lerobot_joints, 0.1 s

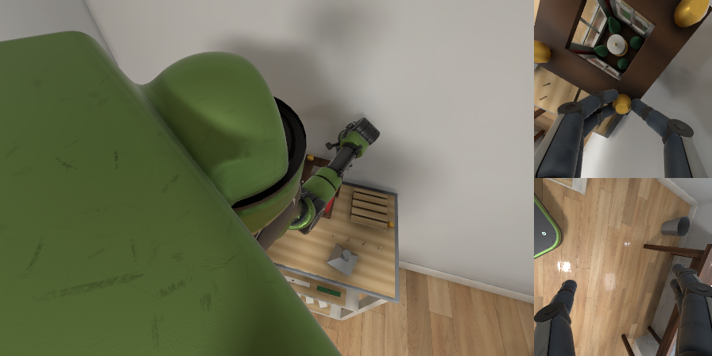R joints 21 -21 111 0 -105 -1, 339 -316 111, 40 -15 -90, 85 -31 43, 126, tips 0 -75 146, 12 74 147, -12 74 147. L joints 28 27 72 -27 -74 -131, 576 538 212, -2 -5 -100, 25 97 -5, 17, tips 0 19 145, 12 -15 146, -12 -17 146. Torso joints 842. Base. Head 68 55. Camera 61 68 998, 22 54 -82, 93 -38 0
{"right_j1.pos": 20.6, "right_j2.pos": -21.0, "right_j3.pos": 111.0, "right_j4.pos": 0.0, "right_j5.pos": -104.7, "right_j6.pos": -0.5, "right_grip.pos": 100, "right_thumb_x.pos": 0.0, "right_thumb_y.pos": -74.9, "right_thumb_z.pos": 145.6, "right_index_x.pos": 11.5, "right_index_y.pos": 73.7, "right_index_z.pos": 146.7, "right_middle_x.pos": -11.5, "right_middle_y.pos": 73.7, "right_middle_z.pos": 146.7, "left_j1.pos": 28.4, "left_j2.pos": 26.7, "left_j3.pos": 72.0, "left_j4.pos": -27.4, "left_j5.pos": -73.6, "left_j6.pos": -131.4, "left_grip.pos": 14, "left_thumb_x.pos": 0.0, "left_thumb_y.pos": 18.6, "left_thumb_z.pos": 144.8, "left_index_x.pos": 11.5, "left_index_y.pos": -14.9, "left_index_z.pos": 146.3, "left_middle_x.pos": -11.5, "left_middle_y.pos": -16.6, "left_middle_z.pos": 146.3, "t1.pos": 842.2, "forward.pos": 0.0, "left.pos": 0.0, "turn_left.pos": 0.0, "pan.pos": 67.7, "tilt.pos": 54.6}

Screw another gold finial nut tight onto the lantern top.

{"right_j1.pos": 20.6, "right_j2.pos": -20.9, "right_j3.pos": 110.9, "right_j4.pos": 0.0, "right_j5.pos": -104.7, "right_j6.pos": -0.5, "right_grip.pos": 100, "right_thumb_x.pos": 0.0, "right_thumb_y.pos": -74.8, "right_thumb_z.pos": 145.6, "right_index_x.pos": 11.5, "right_index_y.pos": 73.6, "right_index_z.pos": 146.8, "right_middle_x.pos": -11.5, "right_middle_y.pos": 73.6, "right_middle_z.pos": 146.8, "left_j1.pos": 29.6, "left_j2.pos": 24.5, "left_j3.pos": 75.4, "left_j4.pos": -18.9, "left_j5.pos": -66.9, "left_j6.pos": -148.6, "left_grip.pos": 2, "left_thumb_x.pos": 0.0, "left_thumb_y.pos": 16.6, "left_thumb_z.pos": 144.8, "left_index_x.pos": 11.5, "left_index_y.pos": -13.9, "left_index_z.pos": 146.3, "left_middle_x.pos": -11.5, "left_middle_y.pos": -14.6, "left_middle_z.pos": 146.3, "t1.pos": 842.4, "forward.pos": -0.2, "left.pos": 0.2, "turn_left.pos": 0.0, "pan.pos": 67.7, "tilt.pos": 54.6}
